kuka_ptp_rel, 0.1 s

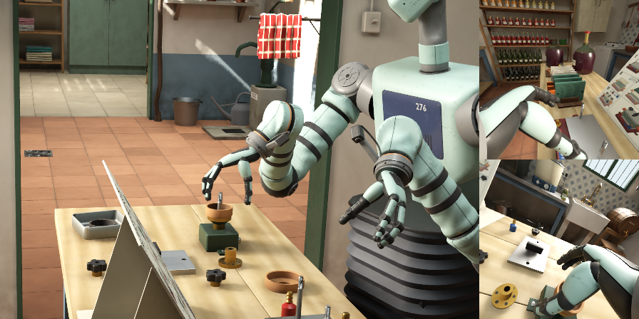R joints 51 12 -26 112 50 -140 128, 553 -68 122, 23 25 -94, 84 -54 6, 69, tips 13 -2 105, 18 80 106, 3 80 105. L joints 39 33 4 119 43 -135 150, 574 376 191, 71 -7 -70, -10 -100 0, 81, tips 13 10 103, 18 -89 104, 3 -90 105. Torso joints 182. Base. Camera 1381 1291 571, -52 -83 -23, -85 52 5

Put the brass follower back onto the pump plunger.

R: PTP_REL {A1 1.83, A2 0.52, A3 -1.89, A4 -2.81, A5 1.03, A6 1.69, A7 -2.20}
R: GRIP(69.2)
